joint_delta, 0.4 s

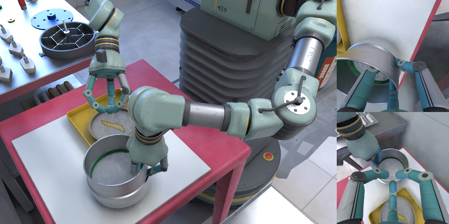R joints 96 32 -100 106 -130 42 -30, 600 11 913, 51 60 -61, 46 -79 -39, 18, tips 0 -18 138, 15 7 137, -14 8 137. L joints 76 25 -72 75 -140 112 136, 605 142 794, 6 -11 -99, -57 81 -12, 0, tips 0 10 144, 5 -2 145, -5 -1 145. Torso joints 247. Base. Camera 861 498 1457, -48 -50 -72, -72 69 0

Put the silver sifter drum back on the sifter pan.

R545620493577590492417551t500477505i523514506m477513506 L523381521271465463583546t500471478i463521458m538520458 B500500500
